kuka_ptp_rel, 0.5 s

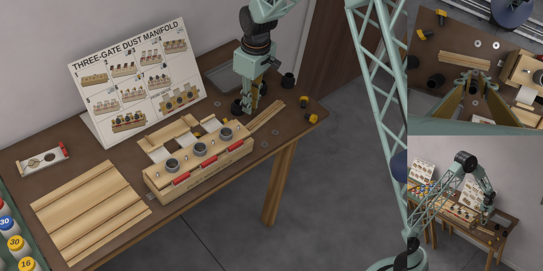R joints 14 43 103 -1 37 155, 768 -185 68, -5 0 -100, -21 98 1, 22. Torso joints 153. Camera 69 573 1117, 50 -40 -77, -61 -79 1

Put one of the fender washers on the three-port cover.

PTP_REL {A1 -1.59, A2 -4.50, A3 2.48, A4 5.45, A5 2.06, A6 -20.92}
GRIP(12.5)
